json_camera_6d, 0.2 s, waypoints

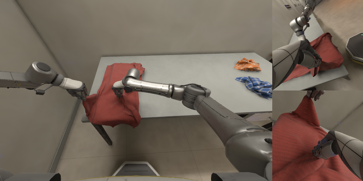R -127 36 769, 0 66 75, -95 -23 20, 0, tips 18 46 135, 29 51 135, 6 57 137, -11 51 131. L -325 47 617, 0 65 76, -98 14 -12, 0, tips 19 -51 133, 24 -61 138, 5 -45 132, -11 -51 132. Base. Head 0 49. Camera 1445, 0 -66 -75
{"right": {"position": [-0.127, 0.036, 0.769], "rotation": [-0.301, 0.718, -0.627, -0.953, -0.228, 0.198], "gripper": 0.000, "thumb": [0.018, 0.046, 0.135], "index": [0.029, 0.051, 0.135], "middle": [0.006, 0.057, 0.137], "ring": [-0.011, 0.051, 0.131]}, "left": {"position": [-0.325, 0.047, 0.617], "rotation": [0.185, 0.744, -0.642, -0.983, 0.139, -0.122], "gripper": 0.000, "thumb": [0.019, -0.051, 0.133], "index": [0.024, -0.061, 0.138], "middle": [0.005, -0.045, 0.132], "ring": [-0.011, -0.051, 0.132]}, "base": [0.000, 0.000, 0.000], "head": [-0.001, 0.849]}

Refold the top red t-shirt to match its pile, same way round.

{"right": {"position": [-0.115, 0.032, 0.778], "rotation": [-0.302, 0.718, -0.627, -0.953, -0.228, 0.198], "gripper": 0.000, "thumb": [0.021, 0.073, 0.123], "index": [0.021, 0.038, 0.129], "middle": [0.006, 0.046, 0.132], "ring": [-0.011, 0.052, 0.131]}, "left": {"position": [-0.325, 0.047, 0.617], "rotation": [0.183, 0.744, -0.642, -0.983, 0.138, -0.121], "gripper": 0.000, "thumb": [0.021, -0.071, 0.124], "index": [0.021, -0.037, 0.128], "middle": [0.006, -0.044, 0.131], "ring": [-0.011, -0.051, 0.132]}, "base": [0.000, 0.000, 0.000], "head": [0.000, 0.849]}
